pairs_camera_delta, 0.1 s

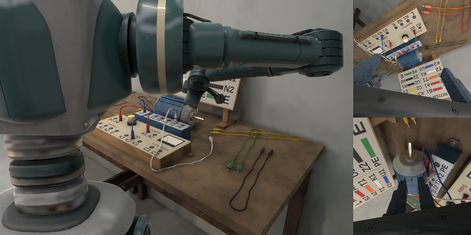R 61 -59 915, -4 33 94, -34 88 -32, 20. L -402 -269 826, 43 68 59, -15 -59 79, 110. Base. Camera 456, 0 -93 -37

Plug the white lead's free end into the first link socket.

R: position x=+22 y=+2 z=-7 rotation rx=+1.2 ry=-4.6 rz=-14.0 | base forward=+0 left=+0 turn_left=+0.0
